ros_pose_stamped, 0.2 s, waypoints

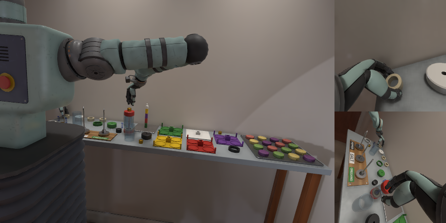R 369 -255 1046, 0 0 -100, 77 64 0, 16, tips 13 25 104, 20 54 105, 5 54 105. L 591 249 868, 13 -35 -93, -94 -34 0, 39, tips 13 -13 105, 20 -65 106, 5 -65 105. Base. Camera -522 -515 1244, 97 9 -24, 11 -99 8
right_pose: {position: {x: 0.3688, y: -0.2550, z: 1.0462}, orientation: {x: -0.424, y: -0.906, z: 0.000, w: 0.002}}
right_gripper: {position: 0.0162}
right_thumb: {thumb_x: 0.0125, thumb_y: 0.0250, thumb_z: 0.1043}
right_index: {index_x: 0.0202, index_y: 0.0538, index_z: 0.1053}
right_middle: {middle_x: 0.0052, middle_y: 0.0539, middle_z: 0.1051}
left_pose: {position: {x: 0.5910, y: 0.2486, z: 0.8676}, orientation: {x: 0.804, y: -0.563, z: 0.158, w: 0.108}}
left_gripper: {position: 0.0393}
left_thumb: {thumb_x: 0.0128, thumb_y: -0.0127, thumb_z: 0.1046}
left_index: {index_x: 0.0196, index_y: -0.0648, index_z: 0.1056}
left_middle: {middle_x: 0.0052, middle_y: -0.0645, middle_z: 0.1054}
base: {forward: 0.0000, left: 0.0000, turn_left: 0.000}

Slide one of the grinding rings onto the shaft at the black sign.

right_pose: {position: {x: 0.3689, y: -0.2550, z: 1.0462}, orientation: {x: -0.425, y: -0.905, z: -0.005, w: 0.008}}
right_thumb: {thumb_x: 0.0126, thumb_y: 0.0256, thumb_z: 0.1043}
right_index: {index_x: 0.0201, index_y: 0.0530, index_z: 0.1053}
right_middle: {middle_x: 0.0052, middle_y: 0.0545, middle_z: 0.1051}
left_pose: {position: {x: 0.5911, y: 0.2486, z: 0.8675}, orientation: {x: 0.804, y: -0.563, z: 0.159, w: 0.109}}
left_gripper: {position: 0.0237}
left_thumb: {thumb_x: 0.0127, thumb_y: -0.0185, thumb_z: 0.1036}
left_index: {index_x: 0.0196, index_y: -0.0628, index_z: 0.1051}
left_middle: {middle_x: 0.0052, middle_y: -0.0614, middle_z: 0.1044}
base: {forward: 0.0000, left: -0.0001, turn_left: 0.000}
